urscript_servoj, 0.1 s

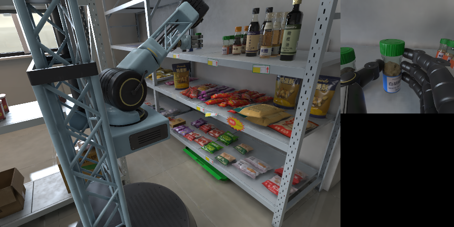R joints -13 58 58 86 36 -81 24, 855 556 1019, 100 0 -2, 0 -100 0, 33, tips 0 -40 176, 30 18 178, 0 17 178, -30 19 178. Torso joints 300. Camera -119 -639 1119, 45 79 -40, 85 -52 -7
servoj([-0.2292, 1.0054, 1.0089, 1.4936, 0.6213, -1.4102, 0.4212])
rq_move(199)
set_thumb([0.000, -0.040, 0.176])
set_index([0.030, 0.018, 0.178])
set_middle([0.000, 0.017, 0.178])
set_ring([-0.030, 0.019, 0.178])
set_torso([0.300])

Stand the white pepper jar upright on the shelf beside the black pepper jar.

servoj([-0.2277, 1.0051, 1.0094, 1.4952, 0.6206, -1.4091, 0.4223])
rq_move(224)
set_thumb([0.000, -0.019, 0.170])
set_index([0.030, 0.009, 0.174])
set_middle([0.000, 0.006, 0.174])
set_ring([-0.030, 0.009, 0.174])
